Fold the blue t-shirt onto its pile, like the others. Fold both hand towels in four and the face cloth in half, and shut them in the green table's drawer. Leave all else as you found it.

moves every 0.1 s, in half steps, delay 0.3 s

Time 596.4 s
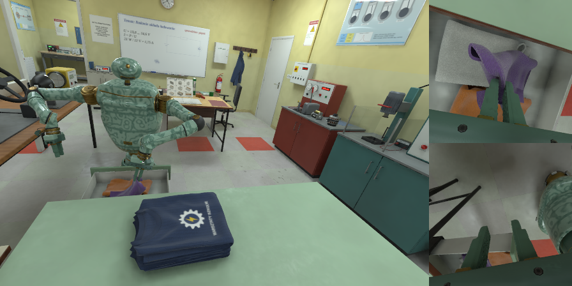C524 R294657491521596483478522595033e231587548 L416658457478594474408471474008e486588512

L451450490
L453448490502500498500
L453444492e460464471
L451444492500500498500
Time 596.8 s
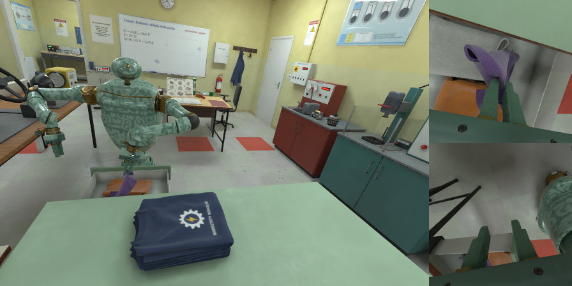C524 R295657491521596483478522595033e231587548 L404648455479595476408472473008e479584504

L454442494500502498500
L461440493501502496500
L474438496501500496500
L484434497501500496500
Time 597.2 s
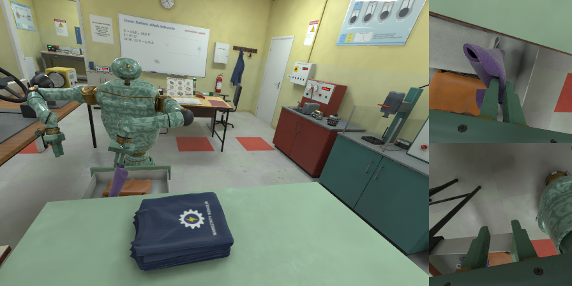C524 R294657491521596483478522595033e231587548 L394637453480595476407474473008e471577498

L494428501501500494500
L498424502501500492500
L500432502502500490500
L504446503502500490500
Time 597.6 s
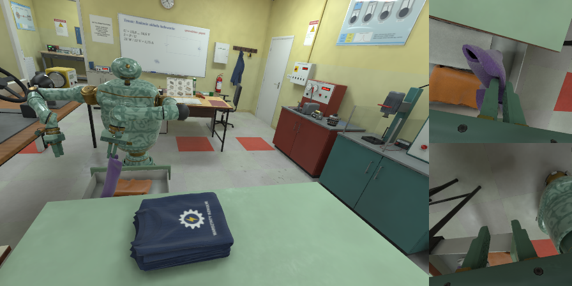C524 R294657491521596483478522595033e231587548 L389624452483596477406477474008e465569495

L511458504501502492500
L521464508499504494500
L532468512497504495500
L544472516497502495500
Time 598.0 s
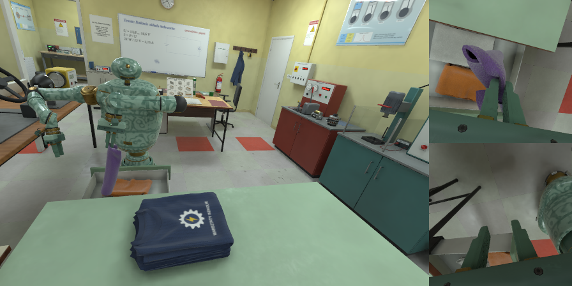C524 R294657491521596483478522595033e231587548 L390611452489597478405484474008e461560496

L555476520499504494500
L565476523499504494500
L575480527499504494500
L582482530497502493500
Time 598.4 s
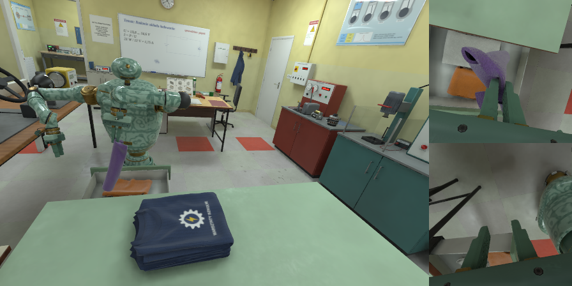C524 R294657491521596483478522595033e231587548 L397604455492597476404486476008e465555499

L592486532497502493500
L596490535499504494500
L582494530499504494500
L561496523
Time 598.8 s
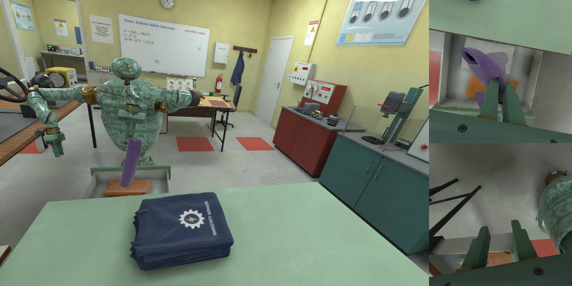C524 R294657491521596483478522595033e231587548 L414600461496597475403490479008e477553508

L534498514
hold
hold
L498500500500500498500
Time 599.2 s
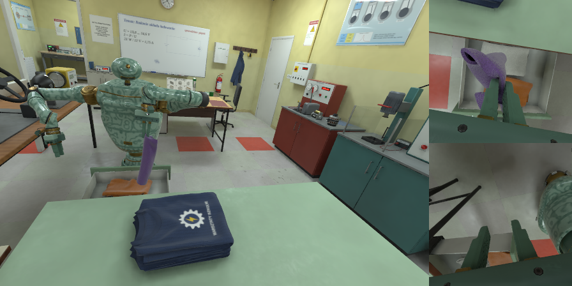C524 R295657491521596483478522595033e231587548 L429599466498596474402492481008e489555520

hold
hold
hold
hold
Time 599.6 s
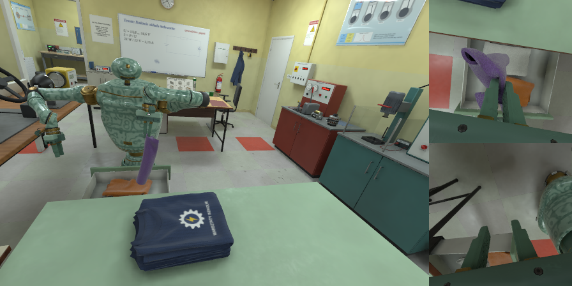C524 R294657491521596483478522595033e231587548 L429599466498597474402493481008e490556521

hold
hold
hold
hold
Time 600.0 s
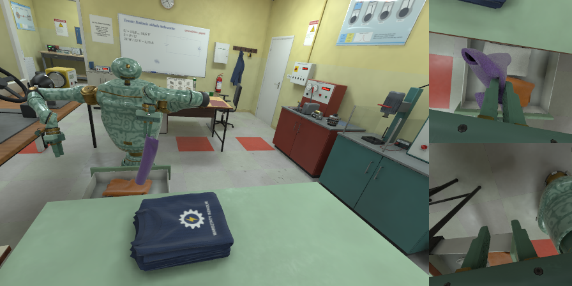C524 R295657491521596483478522595033e231587548 L429599466499597474402493481008e489556521

hold
hold
hold
hold
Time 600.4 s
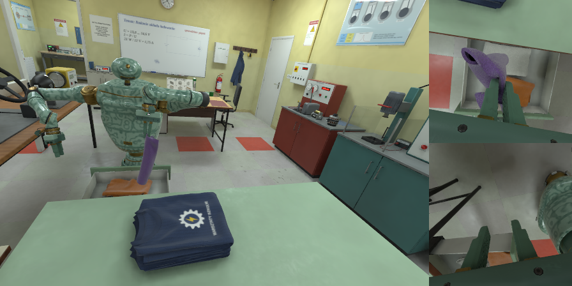C524 R295657491521596483478522595033e231587548 L429599466499597474402493481008e489556521

hold
R502500500500500500505
R514504498502500500500
R530508493504498501509
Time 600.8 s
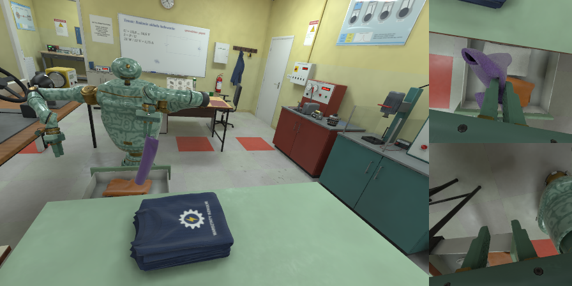C524 R294657491521596483478522595033e231587548 L429599466499597474402493481008e489556521

R549512488506496503500
R564516485508496503509
R570518484510496504500
R570520484510496504509
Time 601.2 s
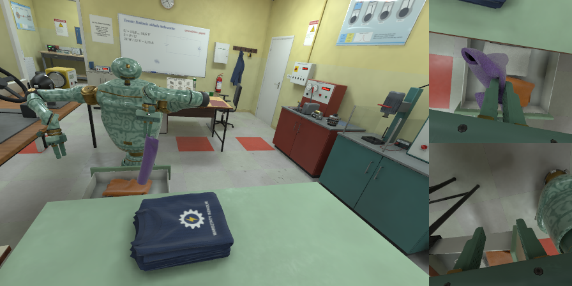C524 R299658490520597485477520595047e232588544 L429599466499597474402493481008e489556521

R571518486508496503500
R571518486508496503509
R570518484508498503500e557522429
R570518484508496503510 Le501494504
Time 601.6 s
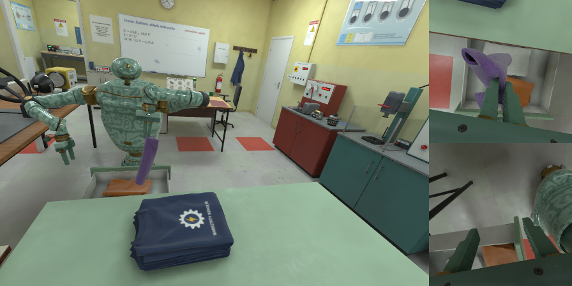C524 R313663487518598492474512596065e240596527 L429599466499597474402494481008e489555521

R570518484510496504500
R567518485508496503504
R555514489506498503500
R540510493504498501500
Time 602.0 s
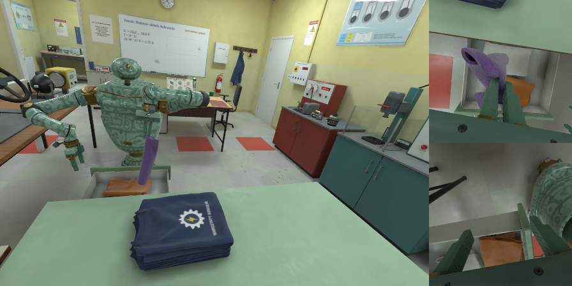C524 R328667483515599499471506596084e252601512 L430599466499597474402494481008e489555521

R521504495
R506500499500500500500
R500498500500500500500
hold
